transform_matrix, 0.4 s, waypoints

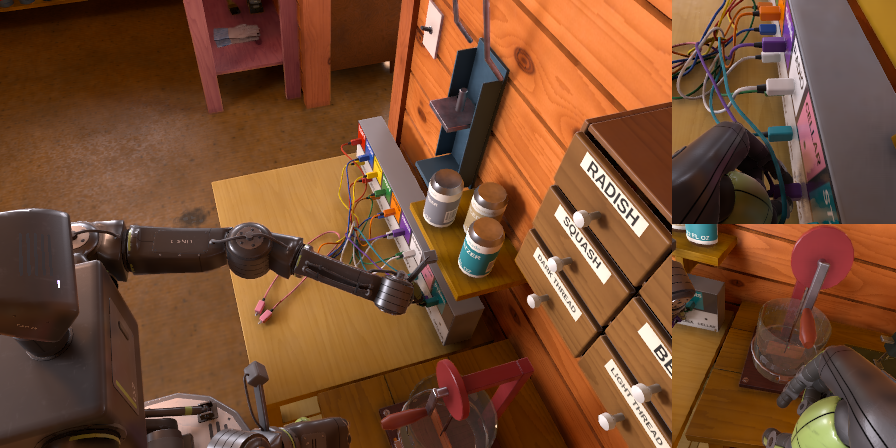R 393 -214 255, 9 36 -93, 97 -24 0, 12, tips 15 28 125, 15 65 125, 6 44 74, -10 41 66, -22 39 59. L 708 65 57, 61 -18 -77, 16 -93 34, 0, tips 7 -40 122, 15 -62 126, 7 -45 63, -10 -43 56, -22 -42 51. Base. Camera 326 -481 1125, 19 59 -78, 96 -29 1
right matrix: 0.218 0.972 0.090 0.393 0.901 -0.236 0.363 -0.214 0.374 0.002 -0.927 0.255; gripper: 0.012; thumb: 0.015 0.028 0.125; index: 0.015 0.065 0.125; middle: 0.006 0.044 0.074; ring: -0.010 0.041 0.066; little: -0.022 0.039 0.059
left matrix: 0.775 0.157 0.612 0.708 0.326 -0.929 -0.175 0.065 0.541 0.335 -0.771 0.057; gripper: 0.000; thumb: 0.007 -0.040 0.122; index: 0.015 -0.062 0.126; middle: 0.007 -0.045 0.063; ring: -0.010 -0.043 0.056; little: -0.022 -0.042 0.051
base: 0.000 0.000 0.000

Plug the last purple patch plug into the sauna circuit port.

right matrix: 0.219 0.972 0.088 0.395 0.901 -0.236 0.364 -0.215 0.374 -0.001 -0.927 0.254; thumb: 0.015 0.027 0.125; index: 0.014 0.066 0.125; little: -0.021 0.039 0.059
left matrix: 0.776 0.152 0.612 0.708 0.321 -0.931 -0.176 0.065 0.543 0.333 -0.771 0.058; gripper: 0.013; thumb: 0.017 -0.026 0.125; index: 0.015 -0.067 0.125; middle: 0.007 -0.043 0.071; ring: -0.010 -0.040 0.065; little: -0.021 -0.040 0.058
base: 0.000 0.000 -0.001
